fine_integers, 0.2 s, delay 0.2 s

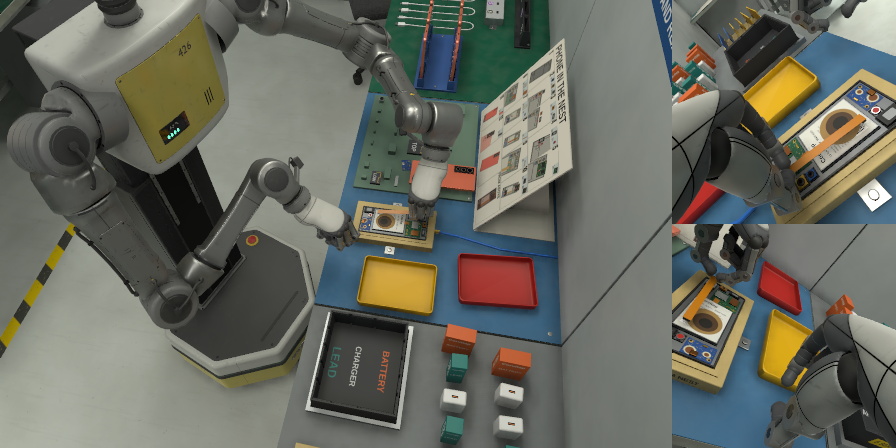R 441 42 875, 11 2 -99, 98 15 11, 9, tips 17 33 122, 18 69 123, 7 47 80, -11 43 71. L 556 219 855, 1 0 -100, -24 97 0, 0, tips 18 -42 122, 19 -59 124, 7 -47 72, -11 -44 65. Base. Camera 820 -463 1860, -34 45 -82, 84 53 -6
44107,4195,87459,19985,23303,1277,885,1680,3304,12206,1823,6887,12316,689,4731,8003,-1079,4335,7119,55571,21852,85502,-3806,31124,30,0,1817,-4158,12238,1909,-5932,12417,724,-4740,7230,-1079,-4430,6473,0,0,0

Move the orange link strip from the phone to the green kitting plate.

44098,4216,87457,19984,23296,1264,906,1652,3289,12211,1815,6898,12320,680,4767,7995,-1079,4345,7100,56028,31466,85500,-3822,31152,39,0,1816,-4572,12069,1968,-5526,12220,716,-4752,7224,-1082,-4467,6403,23,5,-1
